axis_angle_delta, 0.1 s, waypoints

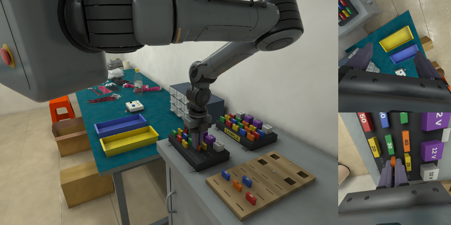R 381 -212 67, 0 0 -100, 91 -42 0, 9. L 320 184 415, 0 0 -100, -42 91 0, 94. Base. Camera -226 -577 550, 69 57 -44, 62 -78 -3

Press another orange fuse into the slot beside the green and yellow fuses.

right position: -0.1 0.0 -1.7; rotation: -0.27 -0.72 -0.65 0.1; gripper: 0.0
left position: 0.0 0.0 0.0; rotation: 0.58 -0.61 -0.54 0.2
base: 0.0 0.0 0.0
